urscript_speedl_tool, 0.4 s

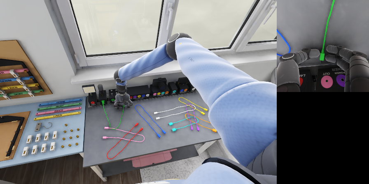R -92 959 672, 1 100 0, -100 1 -3, 17, tips 0 -21 158, 15 19 160, -15 19 160. Base. Head -16 49. Camera 961, 3 75 66, 100 -4 0

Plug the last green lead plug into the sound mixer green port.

speedl(in_tool([0.000, 0.000, 0.000, 0.00, 0.00, 0.00]), a=5)
rq_move(243)
set_thumb([0.000, 0.010, 0.000])
set_index([0.000, -0.014, -0.002])
set_middle([0.000, -0.013, -0.002])
set_base([0.000, 0.000, 0.000])
set_head([0.00, 0.00])
